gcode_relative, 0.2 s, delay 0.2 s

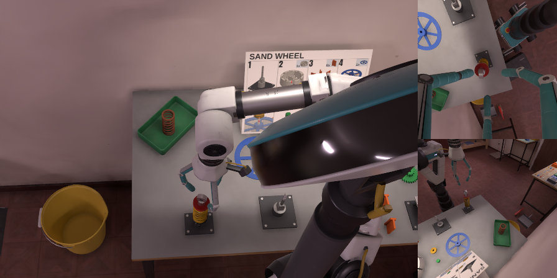R 351 -20 299, 0 0 -100, -37 93 0, 60, tips 0 -36 199, 32 19 199, -31 18 199. Base. Camera -70 228 1415, 44 -25 -87, -40 -91 6

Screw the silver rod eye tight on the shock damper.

G91 G1 X-0.5 Y-0.2 Z0.4 A0.0 B0.0 C0.0 S60.1
